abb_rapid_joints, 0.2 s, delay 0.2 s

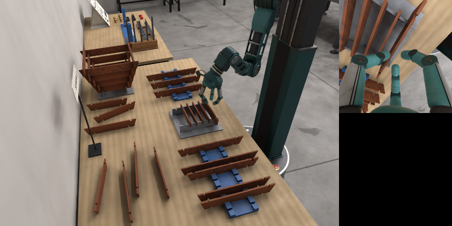R joints -32 5 127 -20 -95 -157, 397 147 114, 2 -1 -100, -100 0 -2, 27, tips 0 -22 153, 19 11 153, -19 11 152. Torso joints 657. Base. Camera 816 1095 851, -17 -77 -62, -97 25 -5
MoveAbsJ [-31.5,5.2,126.7,-20.4,-95.0,-157.5], vmax, fine, tool0;
g_MoveTo 26.8;
Set_thumb [0.0,-21.8,152.7];
Set_index [18.6,10.7,152.9];
Set_middle [-18.9,10.9,152.5];
Set_torso [656.8];
Set_base [0.0,0.0,0.0];

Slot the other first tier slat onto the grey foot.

MoveAbsJ [-31.0,5.6,125.7,-20.0,-94.7,-157.6], vmax, fine, tool0;
g_MoveTo 26.9;
Set_index [18.5,11.1,152.9];
Set_middle [-19.1,10.9,152.5];
Set_base [14.1,0.0,0.2];
